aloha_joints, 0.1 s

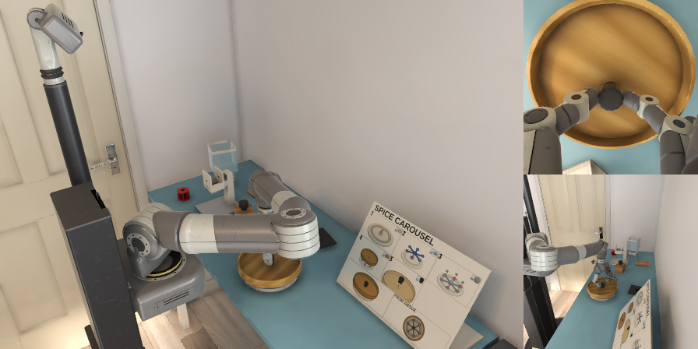R joints 54 81 82 130 119 -93 -131, 451 72 77, 0 0 -100, 59 81 0, 27, tips 0 -27 176, 30 112 167, 0 24 178, -30 110 169. Torso joints 846. Camera -187 -1024 1073, 44 76 -47, 85 -52 -5
[0.950, 1.415, 1.423, 2.276, 2.083, -1.625, -2.287, 0.18, 0.000, -0.027, 0.176, 0.030, 0.112, 0.167, 0.000, 0.024, 0.178, -0.030, 0.110, 0.169, 0.846]

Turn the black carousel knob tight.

[0.937, 1.345, 1.385, 2.278, 2.076, -1.530, -1.872, 0.08, 0.000, -0.015, 0.172, 0.030, 0.104, 0.172, 0.000, 0.005, 0.171, -0.030, 0.106, 0.172, 0.847]
